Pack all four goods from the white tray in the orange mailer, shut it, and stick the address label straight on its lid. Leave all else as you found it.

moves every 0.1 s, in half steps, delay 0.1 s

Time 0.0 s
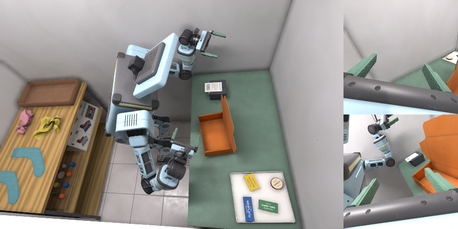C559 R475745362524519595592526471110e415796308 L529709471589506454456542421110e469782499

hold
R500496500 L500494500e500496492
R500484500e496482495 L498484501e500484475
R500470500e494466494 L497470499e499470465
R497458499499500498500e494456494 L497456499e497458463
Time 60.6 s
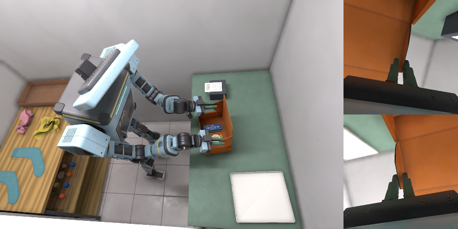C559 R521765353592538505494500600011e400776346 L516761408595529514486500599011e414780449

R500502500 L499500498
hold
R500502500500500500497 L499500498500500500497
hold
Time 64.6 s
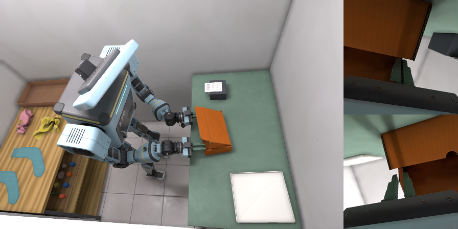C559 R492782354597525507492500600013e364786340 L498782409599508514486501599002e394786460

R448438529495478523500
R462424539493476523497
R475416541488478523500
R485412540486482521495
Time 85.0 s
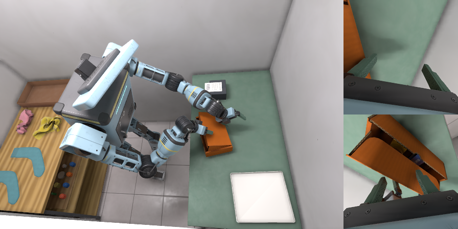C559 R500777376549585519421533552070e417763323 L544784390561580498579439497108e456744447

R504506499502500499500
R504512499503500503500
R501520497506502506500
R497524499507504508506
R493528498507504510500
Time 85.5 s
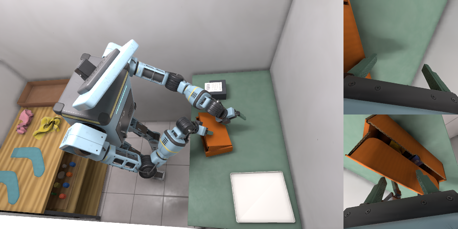C559 R499779376546586522420529553071e416764323 L544784390561579498579439497108e456744447

R492524502507502508512
R489520504e488514508
R487516506501500502509
R485514507
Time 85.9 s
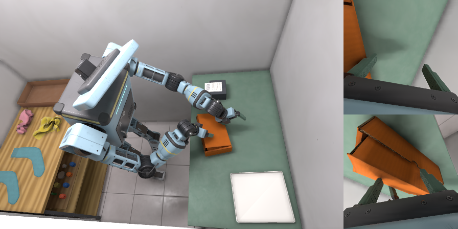C559 R497784376543587524419524554095e414767324 L544784390560580497580440497108e457745447

R487512506500500500505
R489512504
R490510503
hold
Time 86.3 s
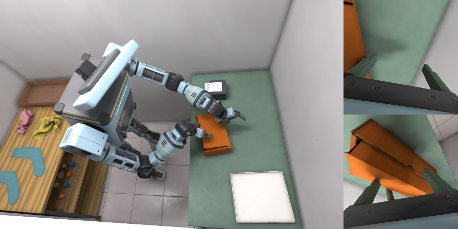C559 R494786377543587524419525554103e412768324 L544784390560580497580440497109e456745447

hold
hold
R498514501501502502500
R496528499
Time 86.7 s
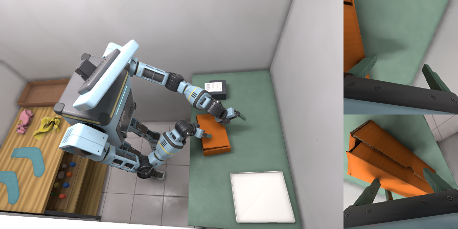C559 R494787377543587524420524554103e411769324 L544784390560580498580440497109e456745447

R497534499
R497526499
R500516500
hold
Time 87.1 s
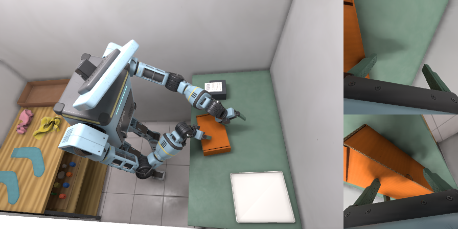C559 R493792377543587524420524554103e409770324 L544785390560580498580440497109e456745447

hold
R500488500
R500474500
R502464499
R500470500
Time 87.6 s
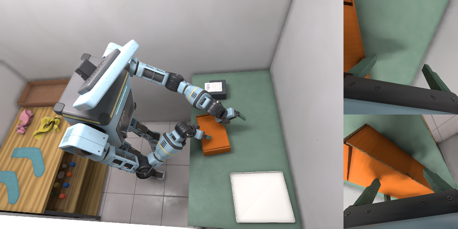C559 R493788377542587524420524555103e411769324 L544785390560580498580440497109e456745447

R500480500
hold
hold
hold
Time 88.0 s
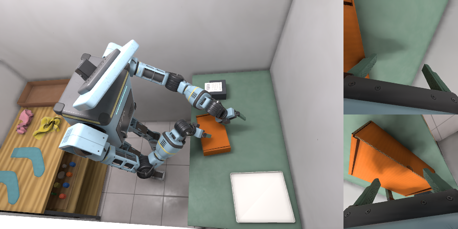C559 R493785377542587524420524555103e412768324 L544785390560580498580440497109e456745447

R500488500500500500493 L504494501
R501472497503500501469 L509486503
R514462483505504503500 L514472510496504495500
R524462463508506506460 L514466523493508490484
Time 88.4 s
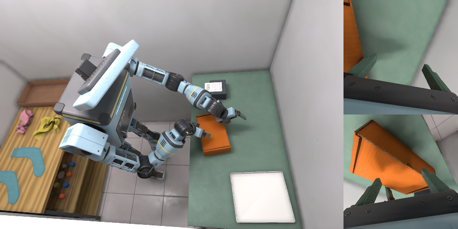C559 R494781376542587525420523555082e414766324 L545782391560580497580439497109e457744448

R535464445511510509469 L513466542488510483500
R542472434512512513460 L508470552485510479476e488522590
R546474431514512512469 L502476547488510481500
R544474432514512512469 L500484534491508486500
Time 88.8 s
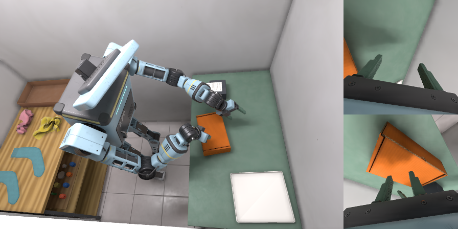C559 R503773363537588530423510564017e419760320 L547774401571569484570428497079e455748465

R535480443512510511500 L501494516496504493500
R525486459509508508500 L502498506499500496500
R514494479 L500500500
hold
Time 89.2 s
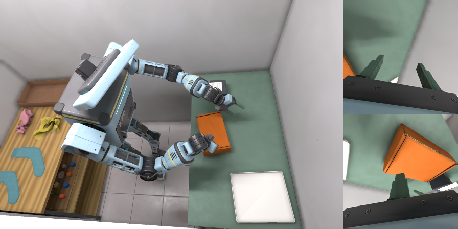C559 R508770353533588534427501568000e423756317 L547774403573566482567426498079e454749468

hold
hold
hold
hold
B500498503
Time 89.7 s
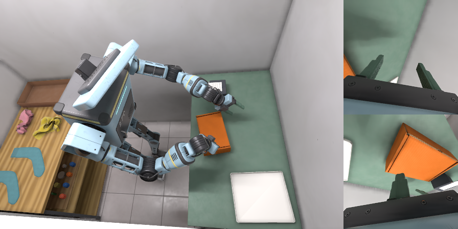C559 R509770353534588534427501568000e423756317 L547774403573566482567426498079e454749468

B500492511
B501484522
R499500496 B501476532
B501471538
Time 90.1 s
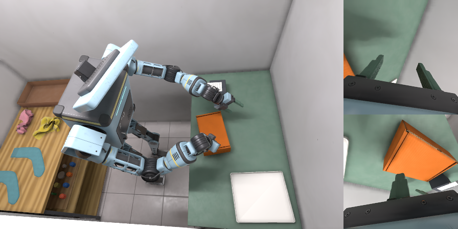C559 R510770356531588536423501564000e427756315 L546774408574566486567426502079e449749467

B501470540
B501472538
B501477532
B501484522
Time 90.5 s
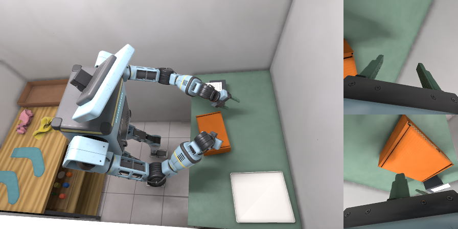C559 R512770360527588540416501554000e434756310 L541774416575566496566426510079e439749464

B500493510
hold
hold
hold
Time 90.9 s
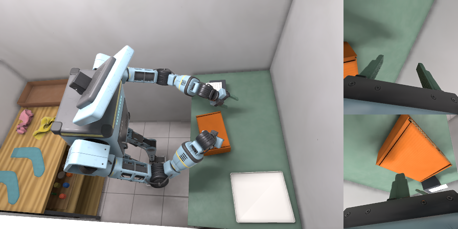C559 R513770362527588540415501553000e435756310 L541774417575566496566426511079e437749464

hold
hold
hold
hold
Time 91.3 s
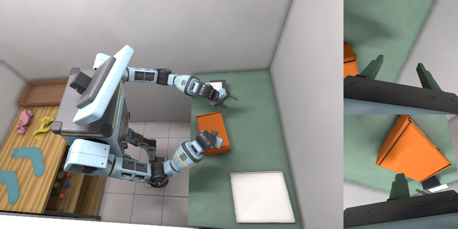C559 R513770361527588540415501553000e435756310 L541774417575566496566426510079e437749464

L489502512498502494500
L477504526496506487496
L466510546493508479500
L458512559491508471484
